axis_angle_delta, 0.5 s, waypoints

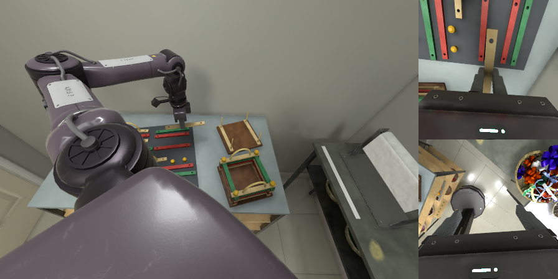R 381 -342 415, 0 0 -100, 0 -100 0, 110. L 341 537 140, 0 -1 -100, 51 86 -1, 16. Base. Head 50 52. Camera 101 59 695, 39 47 -79, 77 -64 0

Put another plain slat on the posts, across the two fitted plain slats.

right position: 0.0 0.0 0.0; rotation: -0.64 -0.77 -0.07 0.1
left position: 13.3 -13.8 -0.2; rotation: -0.01 -0.05 1.00 4.6; gripper: 0.0
base: 0.0 0.0 0.0
head: -0.1 0.0
